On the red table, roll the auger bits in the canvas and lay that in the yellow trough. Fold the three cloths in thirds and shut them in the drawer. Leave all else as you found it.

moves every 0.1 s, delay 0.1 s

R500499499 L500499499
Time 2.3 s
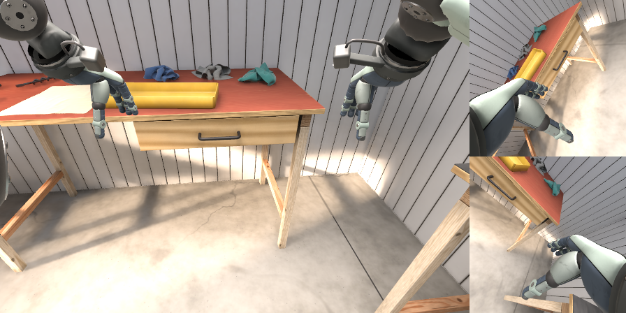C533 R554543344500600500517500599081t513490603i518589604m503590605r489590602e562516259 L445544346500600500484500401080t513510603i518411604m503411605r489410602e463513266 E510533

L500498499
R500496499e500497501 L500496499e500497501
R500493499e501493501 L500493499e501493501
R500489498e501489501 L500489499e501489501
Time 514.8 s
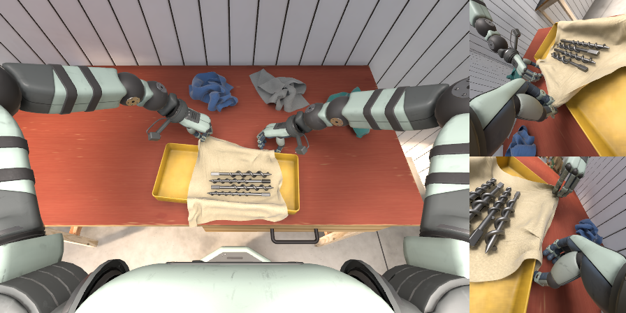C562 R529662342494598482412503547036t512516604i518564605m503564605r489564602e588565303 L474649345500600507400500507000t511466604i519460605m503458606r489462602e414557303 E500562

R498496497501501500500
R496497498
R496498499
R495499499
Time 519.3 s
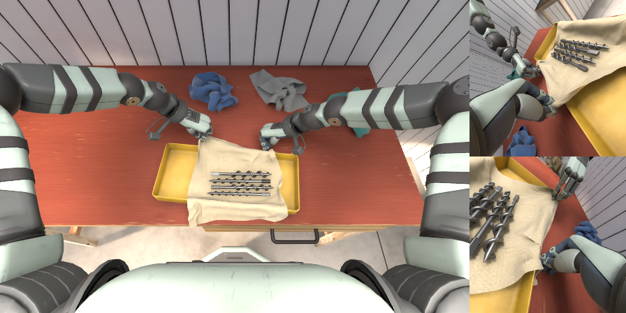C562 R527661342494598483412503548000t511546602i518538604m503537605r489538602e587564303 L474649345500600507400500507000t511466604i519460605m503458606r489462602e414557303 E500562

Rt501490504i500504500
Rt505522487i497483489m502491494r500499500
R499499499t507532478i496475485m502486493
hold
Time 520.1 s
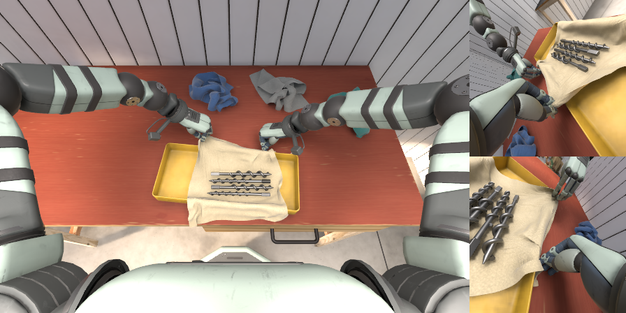C562 R526661342494598483412503548000t511549601i518538604m503538606r489538602e587564303 L474649345500600507400500507000t511466604i519460605m503458606r489462602e414557303 E500562

hold
Rt507525481m501493495
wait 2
Rt507524482
Rt501485505i500505502m499509503r500504500
R500496499500499500500t501484505
R501492500501499501500t505516489i497483491m500496498r500499501
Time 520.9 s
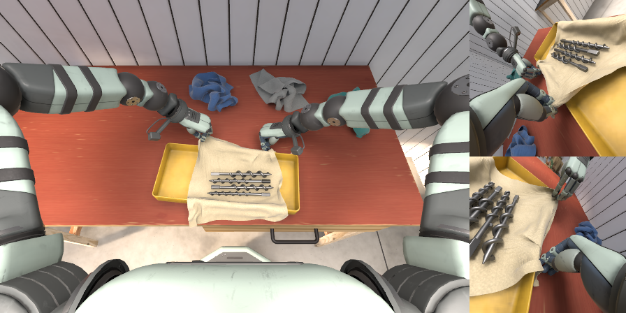C562 R526661342494598483412503548000t511549600i518541605m504533602r489540602e587564303 L474649345500600507400500507000t511466604i519460605m503458606r489462602e414557303 E500562

R501488501503498501500t506527480i496475485m501494497
R501486502503497502500i496476485r500497500
R500486501503496502500t507525483m501494497
R500488501504496501500t507524483i497481488
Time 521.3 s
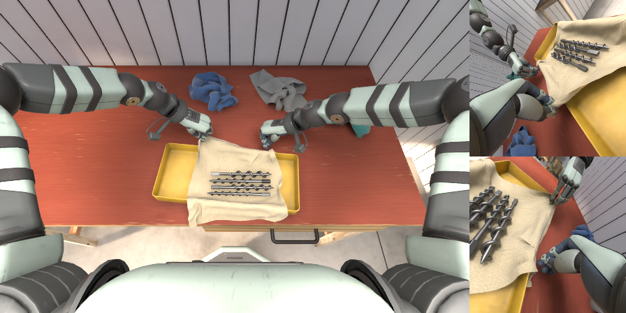C562 R526656343492599486411499545000t511551599i517535603m504532601r489538602e588561302 L474649345500600507400500507000t511466604i519460605m503458606r489462602e414557303 E500562

R500490500504496501500t502488505i501506502m499509503r500504500
R500491499504496501500t501485505i501507502m498510503e504500498
R500492499504495501500t501485506i501505501m498510503
R501493499504495501500t501493503i500500499m498507502
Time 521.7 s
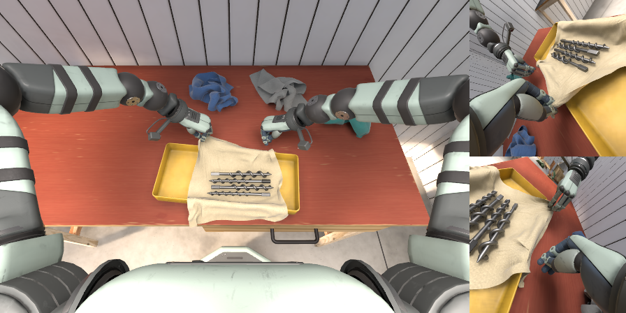C562 R526652343491599491408495539000t511549600i518540604m504534601r489541602e590560301 L474649345500600507400500507000t511466604i519460605m503458606r489462602e414557303 E500562

R501493499503496501500t500491504i501501499m498508503
R500494499503497501500t500490504i501502500
R500495499502497501500t500491504i501502501
R500496499502498501500t499491503
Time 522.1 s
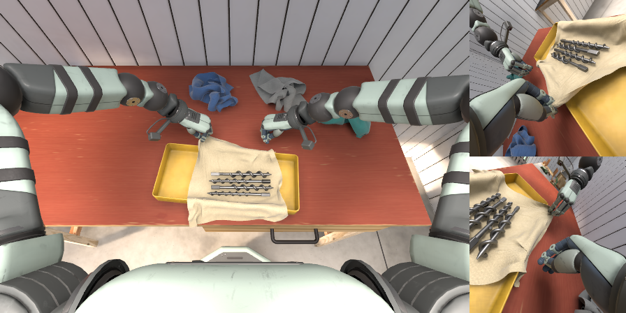C562 R526650344490599495406492534000t511548600i519539603m503536601r489542602e591558300 L474649345500600507400500507000t511466604i519460605m503458606r489462602e414557303 E500562

R500497499501499500500i501501501
Ri501501501
hold
Rt498492503i501502501
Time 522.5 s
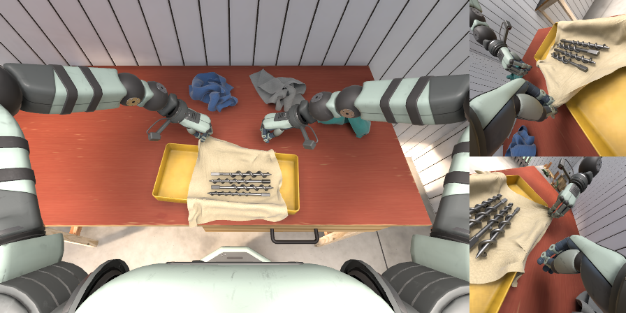C562 R526649344490599496406492532000t512548600i520539604m503536601r489542602e591558300 L474649345500600507400500507000t511466604i519460605m503458606r489462602e414557303 E500562

Rt498492503i502501501
R501500499498499502500t497486504i502506502m498511504r500506501
R502501499496499503500t497474505i502516503m498520504r500510500
R503502499494499504500t497467504i501527503m498525503r500519501
R503502498493499505500i501518501m499518501r501514500
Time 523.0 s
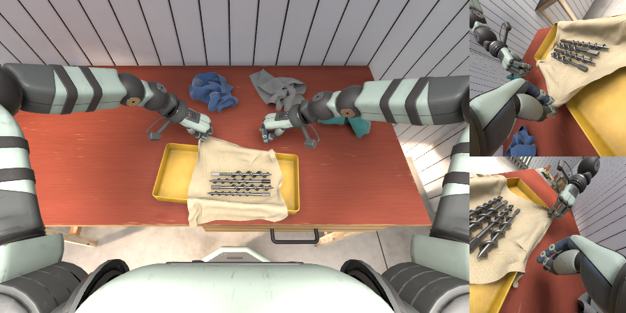C562 R527649344487599492406490531000t511535603i522548606m502548604r489549602e591560300 L474649345500600507400500507000t511466604i519460605m503458606r489462602e414557303 E500562

R504503498492499506500i499512499m501512500
R504503499492499506500t501494500i498503499r500506499
R504503499492499506500i498502499
R503503499492499506500t502500500i498500500m501501501
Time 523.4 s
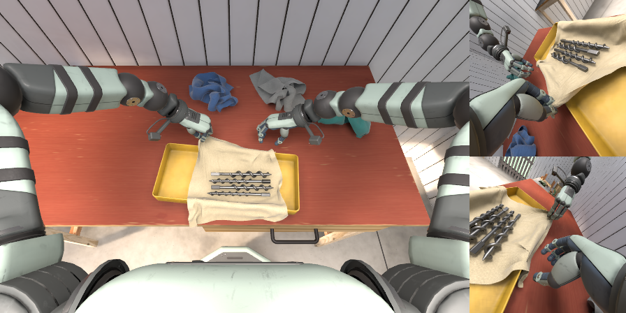C562 R528651343480596481406486531037t510514604i521564606m502564604r490562602e592565300 L474649345500600507400500507000t511466604i519460605m503458606r489462602e414557303 E500562

R503502498492500506500
R503503498492499506500i499500500
R504503498492499506500
R503503499492499506500t501500500i499500499
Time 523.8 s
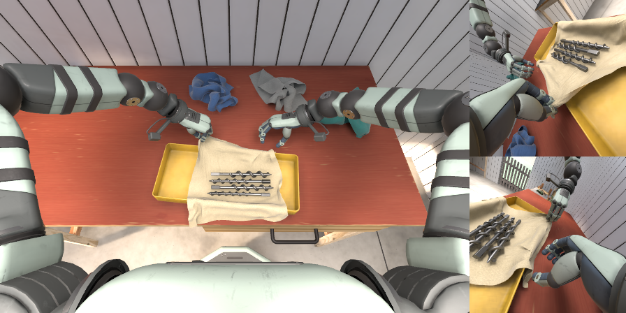C562 R529652342472591470407482532037t511515604i519564606m503564605r489564602e592571301 L474649345500600507400500507000t511466604i519460605m503458606r489462602e414557303 E500562

R503504499492499506500
R502505498493499506500t501500500i499500500
R501508497494499505500
R499511496495500503500
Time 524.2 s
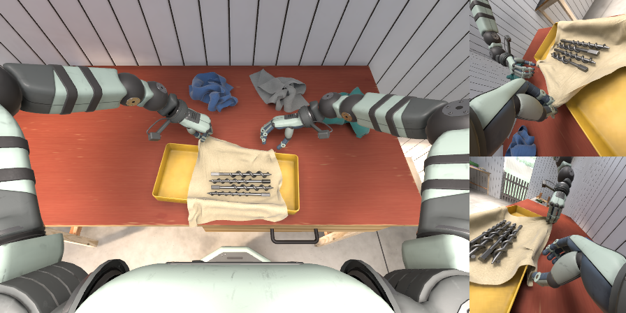C562 R530654342465584460408477533037t512515604i518564605m503564605r489564602e591578301 L474649345500600507400500507000t511466604i519460605m503458606r489462602e414557303 E500562

R497512496497500502500
R497509497
R498505498
hold
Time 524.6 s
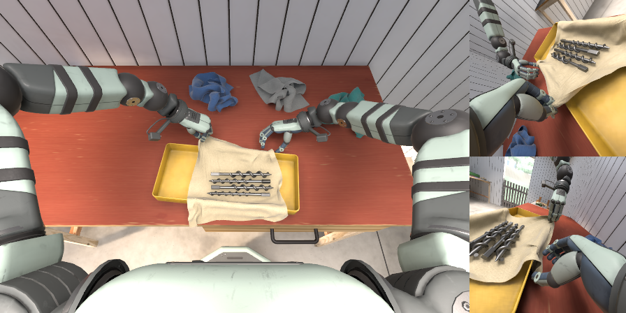C562 R529658341463582456409476533037t512515604i518564606m503564605r489564602e589582301 L474649345500600507400500507000t511466604i519460605m503458606r489462602e414557303 E500562

hold
hold
R498499499
R495499499
R494499499
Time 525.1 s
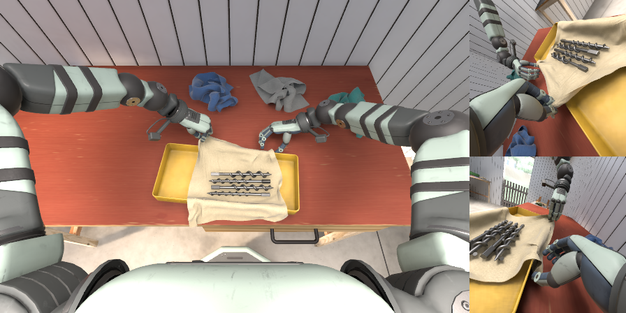C562 R528659341463582456409476534037t512515604i518564605m503564605r489564602e589582302 L474649345500600507400500507000t511466604i519460605m503458606r489462602e414557303 E500562

R494500499
R494500499
R494499498
R494499498
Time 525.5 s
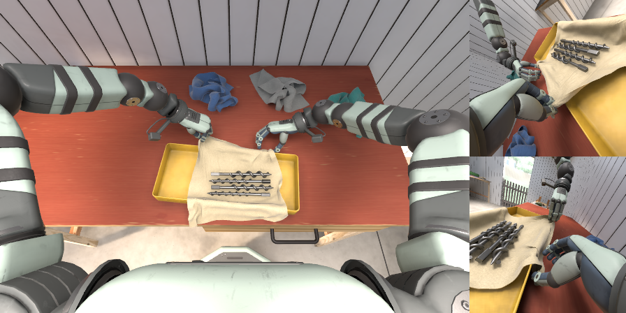C562 R526659341463582456409476534037t512515604i518564606m503564605r489564602e588583302 L474649345500600507400500507000t511466604i519460605m503458606r489462602e414557303 E500562

R494499499
R495499499
R495499499
R495500499
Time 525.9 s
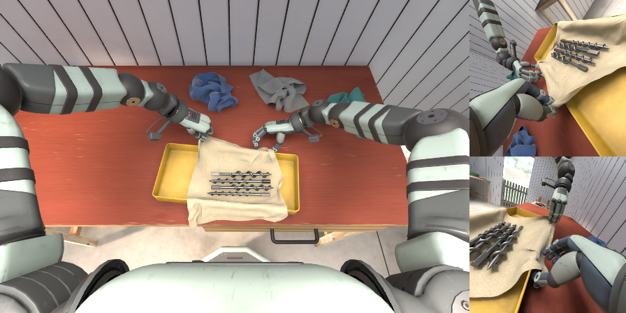C562 R524659341463582456409476534037t512515604i518564606m503564605r489564602e587583303 L474649345500600507400500507000t511466604i519460605m503458606r489462602e414557303 E500562

R494500499
R494499499
R494499499
hold
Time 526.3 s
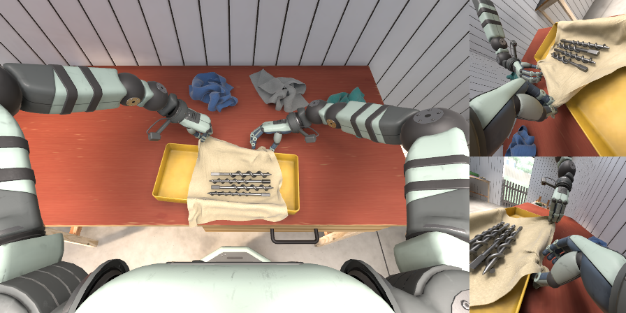C562 R522659341463582456409476533037t512515604i518564606m503564605r489564602e585583303 L474649345500600507400500507000t511466604i519460605m503458606r489462602e414557303 E500562

R499499499500501499500
hold
hold
hold
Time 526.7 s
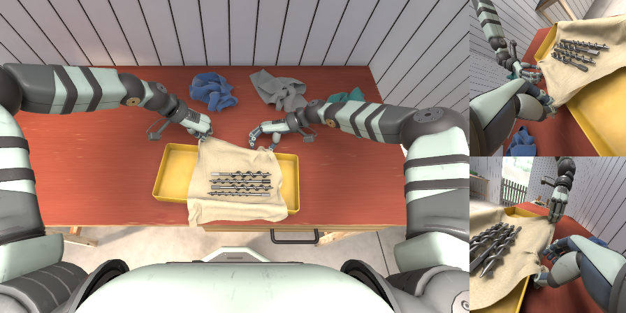C562 R521659341463582457409477534037t512515604i518564606m503564605r489564602e585583303 L474649345500600507400500507000t511466604i519460605m503458606r489462602e414557303 E500562

Rt500501500i500498500r500499500
R501499498t500505500i500495500m500496500r500496500
Ri500494500r500495500
R501499498t500505500i500494500m500496500r500495500
R501500498t500504500i500494500m500496500r500495500
R501500498t500504500i500494500m500496500r500495500
